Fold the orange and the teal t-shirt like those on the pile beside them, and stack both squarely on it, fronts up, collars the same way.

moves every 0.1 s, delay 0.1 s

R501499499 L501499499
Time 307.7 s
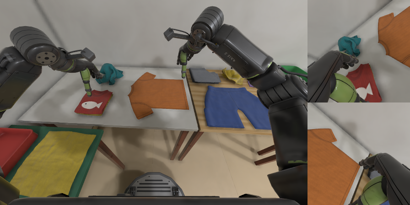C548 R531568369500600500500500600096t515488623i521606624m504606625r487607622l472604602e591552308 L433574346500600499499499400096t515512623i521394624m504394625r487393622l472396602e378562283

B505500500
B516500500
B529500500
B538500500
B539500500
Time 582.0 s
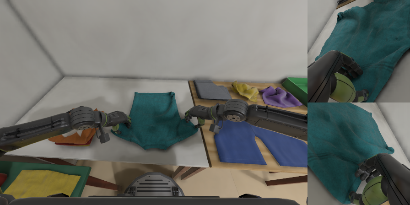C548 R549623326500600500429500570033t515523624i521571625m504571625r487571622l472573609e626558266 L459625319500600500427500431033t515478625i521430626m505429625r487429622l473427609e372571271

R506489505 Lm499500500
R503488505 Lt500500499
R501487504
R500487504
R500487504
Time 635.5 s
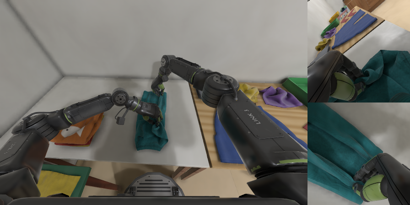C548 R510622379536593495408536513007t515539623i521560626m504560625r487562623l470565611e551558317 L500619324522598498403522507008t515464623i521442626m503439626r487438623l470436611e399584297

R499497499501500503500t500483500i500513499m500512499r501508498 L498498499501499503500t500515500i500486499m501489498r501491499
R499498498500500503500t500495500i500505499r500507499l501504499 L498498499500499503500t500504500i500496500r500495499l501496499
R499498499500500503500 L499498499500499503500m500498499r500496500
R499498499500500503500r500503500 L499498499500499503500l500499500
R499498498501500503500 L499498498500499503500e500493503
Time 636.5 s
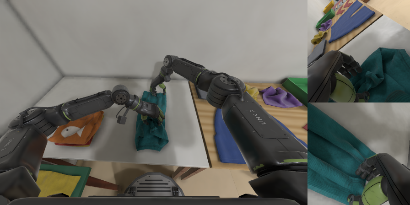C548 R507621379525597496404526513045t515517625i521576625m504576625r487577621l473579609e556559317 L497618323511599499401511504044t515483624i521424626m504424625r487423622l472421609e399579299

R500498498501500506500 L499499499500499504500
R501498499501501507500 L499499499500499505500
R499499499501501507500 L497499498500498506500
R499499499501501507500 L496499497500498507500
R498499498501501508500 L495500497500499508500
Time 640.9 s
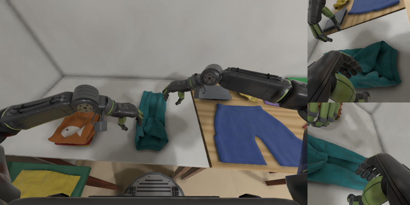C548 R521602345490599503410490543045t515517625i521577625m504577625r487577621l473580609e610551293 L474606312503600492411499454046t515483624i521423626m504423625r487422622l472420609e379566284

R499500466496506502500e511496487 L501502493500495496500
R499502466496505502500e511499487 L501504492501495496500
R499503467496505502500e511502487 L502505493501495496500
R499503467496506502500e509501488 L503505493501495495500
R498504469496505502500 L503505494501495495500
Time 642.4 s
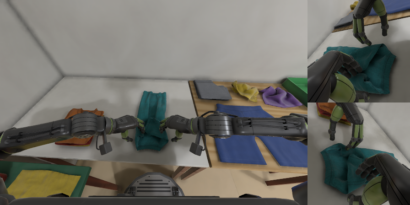C548 R514615306478598497425485564045t515517625i521577625m504577625r487577621l473580609e618562281 L478617307521598496423515438046t515483624i521423626m504423625r487422622l472420609e375574274

R500503499 L500501499
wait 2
L500499500
R500499500
R500499501 L500499501
L499499501
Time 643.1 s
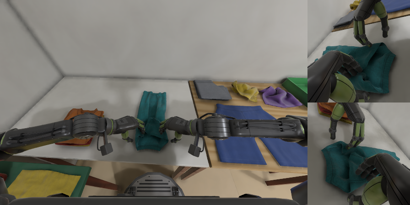C548 R514617306478598497425485564045t515517625i521577625m504577625r487577621l473580609e618564282 L478618307521598496423514438046t515483624i521423626m504423625r487422622l472420609e375575274

hold
hold
hold
R500503500 L500502499
R500506500 L501505499
R500508499e500501501 L501508499
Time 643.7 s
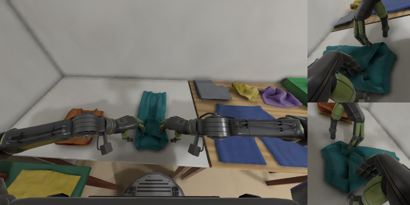C548 R514618306478598497425485564045t515517625i521577625m504577625r487577621l473580609e618564282 L478618307521598496423514438046t515483624i521423626m504423625r487422622l472420609e375575274

R500509499 L500509499
R500509500 L500510499
R500509500 L500510500
R500508500 L501508499
R500507499 L501506499
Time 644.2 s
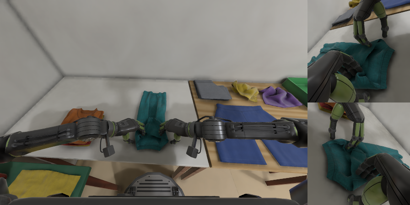C548 R513623306478598497425485564045t515517625i521577625m504577625r487577621l473580609e617566282 L478623307521598496423514438046t515483624i521423626m504423625r487422622l472420609e376577273

L500503499
Rt500499500 L499502500500499500500
R500503500 L500502500
Rm500500501
hold
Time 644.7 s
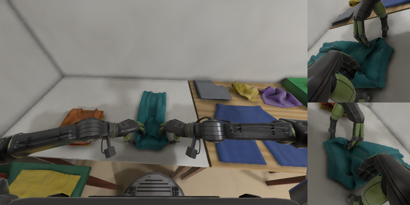C548 R513624307478598497424485564045t515517624i521577625m504577625r487577621l473580609e617567282 L478624307521598497424515437045t515483624i521423626m504423625r487422622l472420609e376578273

R500503500t500504500i500496500m500495500r500495500l500495500 Lt500495500i500505500m500504500r500505500l500506500
L501502501500500499500
R499503501501500501500i500496500m500494499r500495500l500495500 L501502501501500498500i500506500m500504500r500505500l500506500
R498503502501500502500t500504500i500496500m500495500r500495500l500495500 L502502501t500496500i500506500m500504500r500505500l500506500
R498504502501501502500t500504500i500496500m500495500r500495500l500495500 L502502502501500499500t500496500i500506499m500504500r500506500l500506500
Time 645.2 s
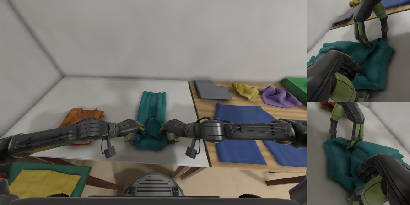C548 R513624307478598498424484564039t515519624i521573625m504572625r487572621l473575609e617567282 L478624307522597498424516437037t515480624i521428626m504427625r487427622l472427609e376578273

R498504502501501502500t500504500i500496500m500496500r500495500l500495500 L502502502501500498500i500506499m500504500l500505500
R499504502501500502500t500499500i500496500m500495500r500495500l500495500 L501502502501499498500t500496500i500505500m500504500r500506500l501505500
R499504502502500502500i500496500m500495500r500495500l500495500 L501502502501499498500t500496500m500504500r500506500l501505500
R499504502i500496500r500495500l500495500 L501502502i500503500m500504500r500506500l500505500
R498504502501501502500i500496500m500495500r500495500l500495500 L501502502501500499500t500496500i500505500m500504500r500506500l500505500
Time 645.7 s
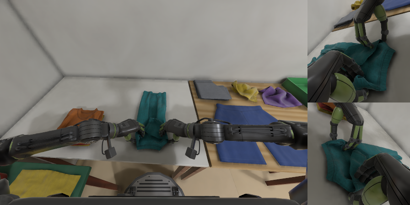C548 R512624308475597500425481564031t515520624i521567625m504565625r487565621l472567609e617568282 L479625308525597499424519437025t515475624i521436625m504433625r487436622l473435609e376579272

R498505503501501502500i500496500m500495500r500495500l500495500 L502502502501500498500t500496500i500505500m500504500r500506500l500505500
Ri500496500m500495500r500495500l500495500 L502502502501499498500i500504500m500504500r500506500l500505500
R498506503501500502500i500496500m500495500r500495500l500495500 L501502503501499499500t500496500i500505500m500504500r500506499l500505500
R498506503502500502500i500496500m500495500r500495500l500495500 L501502503501500499500t499496500i500505500m500504500r500507499l500505500
R498506503502501502500i500496500m500495500r500495500l500495500 L502502503501500498500t499496500i500505500m500504500r500506499l500505500
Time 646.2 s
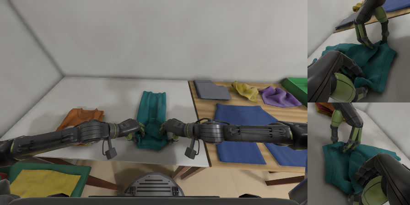C547 R511624308473596501426479564027t515518624i521561625m504558625r487557622l472559609e617569282 L480625309527596502425522437014t516470624i521442626m504439625r487444622l472443609e376580272

R498506503i500496500m500495500r500495500l500495500 Lt499496501i500506500m500504501r500506500l500505500
R499506502501500502500i500496500m500495500r500495500l500495500 L501502502501499499500t500496501i500506500m500504501r500505500l500505500
R499506502i500495500m500494500r500495500l500495500 Lt500495500i500506499m500504500r500506500l500505500
Ri500495500m500494500r500495500l501495500 Lt500493499i500506498m500506499
Ri500495500m500495500 L500503501499500500500t500492499
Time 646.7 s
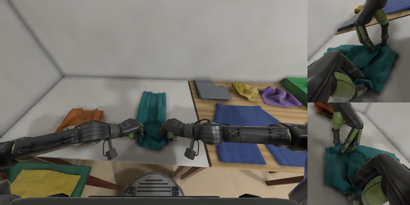C547 R510624309472596503426476563017t516521623i521555625m504551626r487550622l472551609e617570281 L481625310529596504426525438004t515466625i521449626m504445625r487450622l472450609e376581271

Ri500495500 Lt500496499m500505500r501502499
Ri500495499 L499503500m500506500
Rt499505500i500498499m500498498
Rt501520497i499492497m501494497 Lt501485496i499505498m501503498r500502499
Rt502533490i499487493m501491495 Lt502471489i498512495m501506495r501503498
